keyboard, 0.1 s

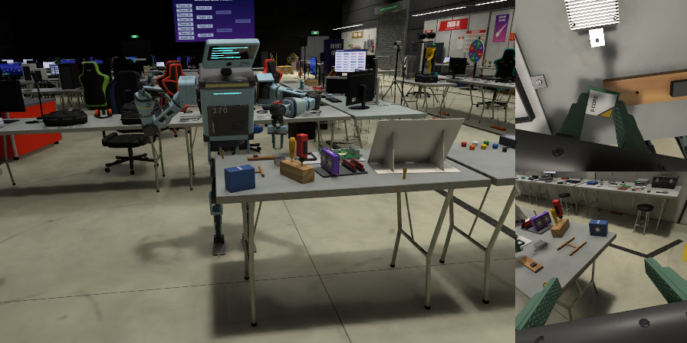R -558 255 2197, 59 36 -72, -72 -18 -68, 110. L 103 533 2146, -1 100 0, -96 -1 26, 34. Base. Camera 611, -1 30 95, 100 2 0

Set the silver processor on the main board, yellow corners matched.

L> d20 r1 s1 e4 x34
